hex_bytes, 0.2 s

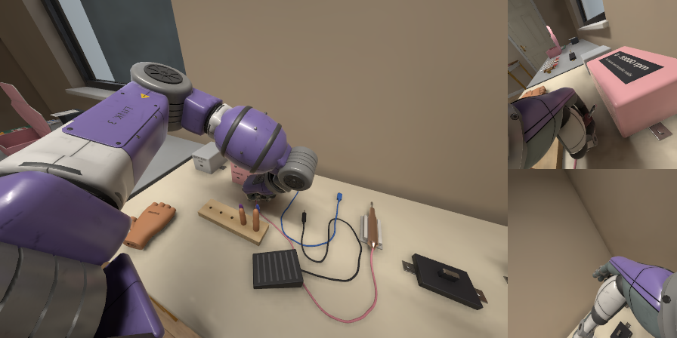R 334 -5 33, -17 43 89, 98 0 19, 96, tips 15 -12 123, 21 106 124, 4 106 125, -13 107 122. L 21 386 376, 10 97 20, 90 0 -43, 0, tips 16 -41 106, 19 -50 108, 6 -45 62, -10 -44 56. Base. Head 43 36. Camera 405, 0 58 81, 100 0 0

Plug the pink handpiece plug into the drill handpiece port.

80080080080080080000080080080080080080080080080080080080079F7F580B7EF7CA831FFF800800800800800800800800800800800800800800800800800
